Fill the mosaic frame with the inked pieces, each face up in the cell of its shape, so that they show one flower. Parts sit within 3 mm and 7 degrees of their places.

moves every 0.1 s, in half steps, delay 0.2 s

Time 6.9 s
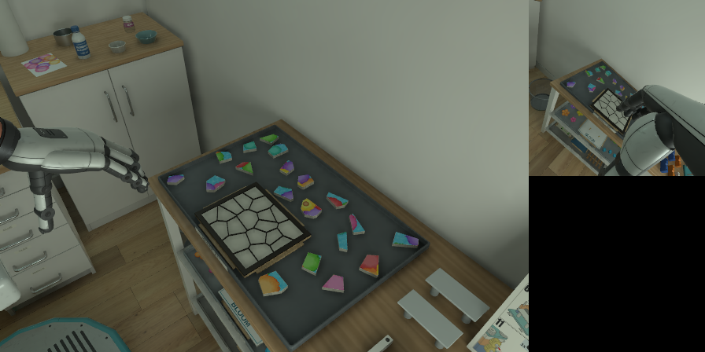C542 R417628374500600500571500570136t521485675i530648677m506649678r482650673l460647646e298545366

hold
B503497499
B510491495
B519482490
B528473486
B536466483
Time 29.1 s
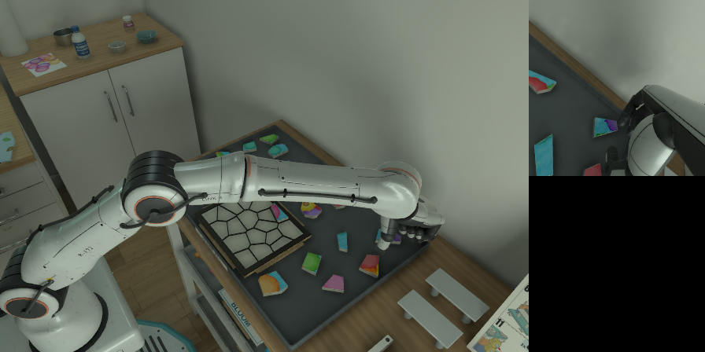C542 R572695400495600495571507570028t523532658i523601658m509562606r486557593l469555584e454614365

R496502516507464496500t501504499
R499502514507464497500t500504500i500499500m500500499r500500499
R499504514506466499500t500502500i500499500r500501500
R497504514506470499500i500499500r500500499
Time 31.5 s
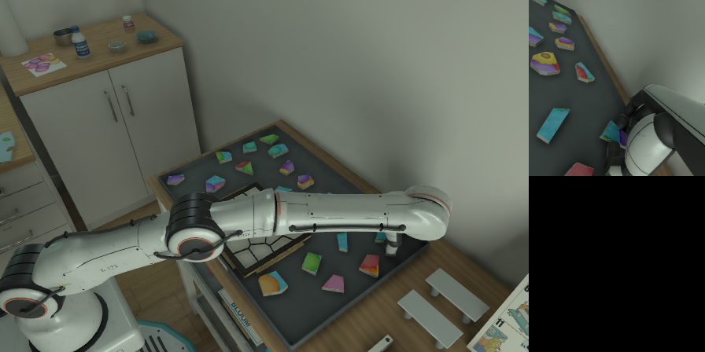C542 R572702407501600502524498597015t524541654i525591656m509562604r486557592l470556583e466636363

R498490500t501505499i501495499m500500495r500500496l501501496
R498480500t500505499m500500495r500500496l501501496
R496468501m500500496r500501496
R491464502t500506498i500494498m500500496r500501496l500501497
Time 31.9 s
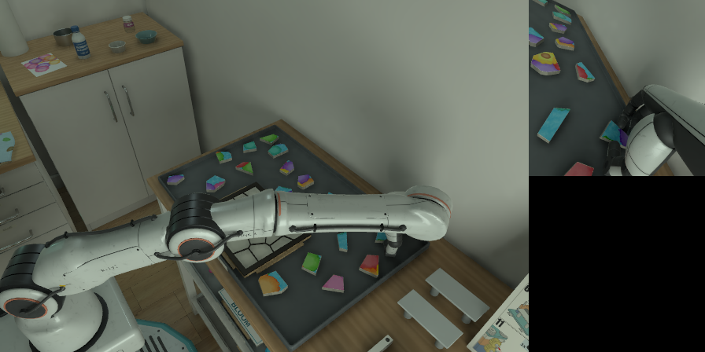C542 R572701407500600502524498597013t524541654i525590656m509561598r486557587l470557578e466636363

R478470507500504500500m500500496r500501496l500501497
R463480510500506500500t501506498m500500496r499501496l500501497
R452486511500506500500m500501497r499501497l500501497
R443490513500508500500
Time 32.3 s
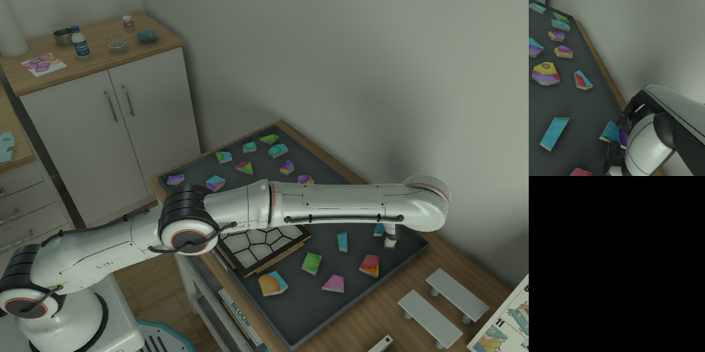C542 R568695408500600502526498596013t524542654i525590656m509561592r486558582l470558574e461625364

R434496517500510500500m500502498r500502498l500501499
R430496518500510500500
R419498520500512500500
R406498525500512502500
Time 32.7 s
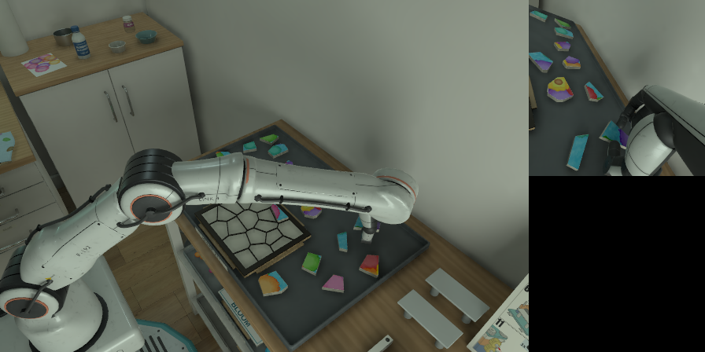C542 R555694412501600502533497594014t524542654i525590656m509563590r486560580l469559572e448607364

R393498528500514502500
R388498529500516502500
R384498530500516502500
R380498531498516501500
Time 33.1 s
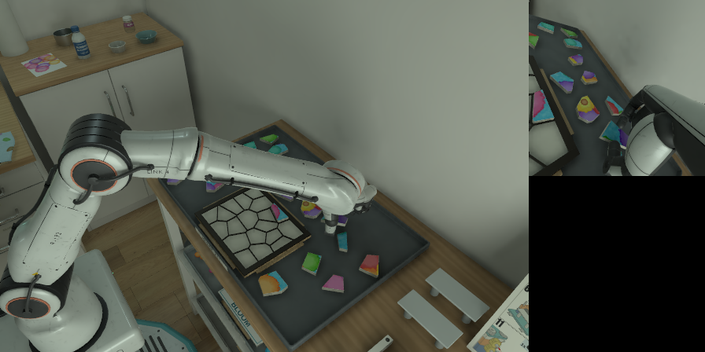C542 R533694417501600502544497590014t524542654i525590656m509563590r486560580l469559572e428591365

R382500529498516501500
R382500529500516502500
R384498530500516502500
R384498530500516502500
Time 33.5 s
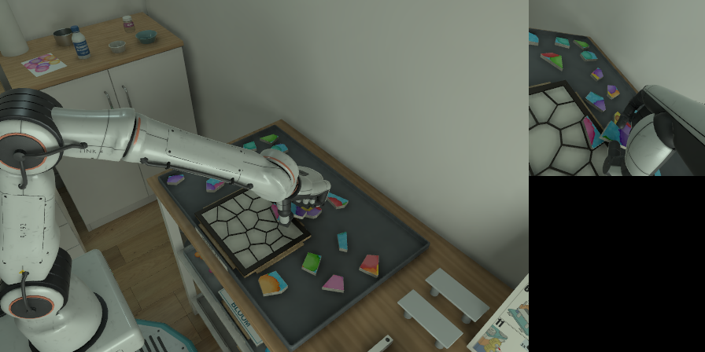C542 R508694424502600502555498583014t524542654i525590656m509563589r486560580l469559572e406581364

R384498530500516502500
R391500527500516502500
R406502525500514502500
R428506518501510502500
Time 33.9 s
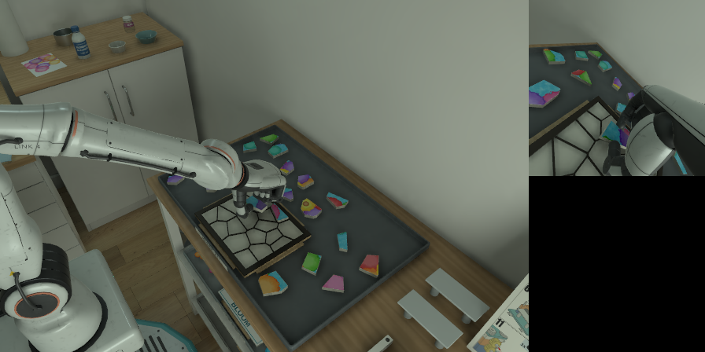C542 R483694431502600501566497575014t524542654i525590656m509563589r486560580l469559572e385578358

R454508512501506502500
R480508506
R496506501
R500502500500500502500
